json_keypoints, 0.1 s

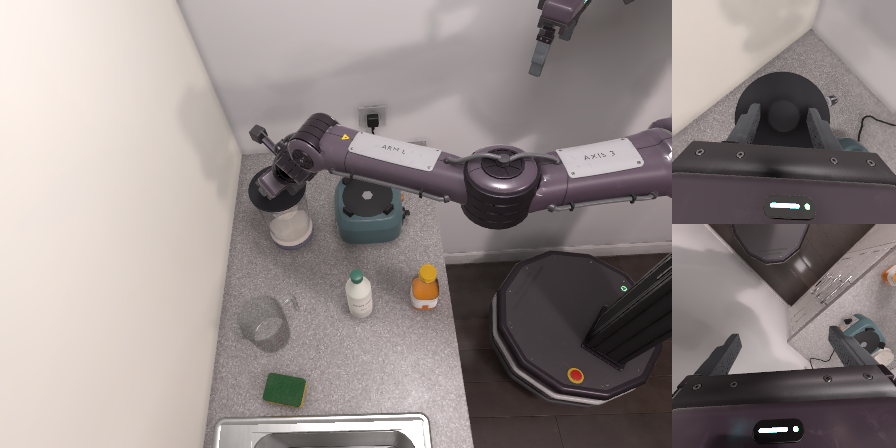R 370 65 409, 0 0 -100, 0 100 0, 110. L 722 512 218, 58 -5 -81, -9 -100 0, 58. Camera 183 831 977, 40 -35 -85, -76 -64 -10
{"right": {"points": [370.7, 65.5, 529.5, 370.5, 0.0, 409.7, 370.3, 130.0, 409.2]}, "left": {"points": [652.0, 518.3, 314.7, 718.7, 473.0, 217.6, 725.5, 551.2, 217.5]}}

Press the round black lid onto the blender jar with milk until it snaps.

{"right": {"points": [370.6, 65.3, 529.5, 370.3, -0.1, 409.7, 370.2, 129.9, 409.2]}, "left": {"points": [651.2, 518.0, 315.0, 717.9, 472.7, 217.8, 724.7, 550.9, 217.7]}}
